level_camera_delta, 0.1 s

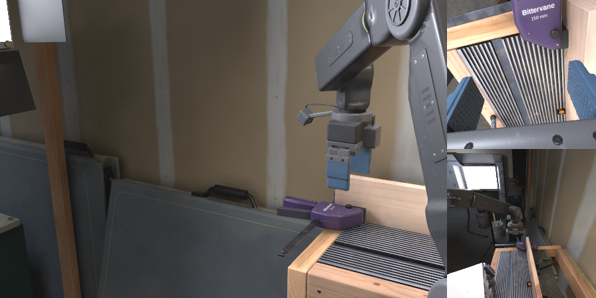R 223 288 837, 0 100 0, 57 0 82, 94. Camera 409, -1 27 96, 100 2 0

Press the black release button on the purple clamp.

R500511500500495500500
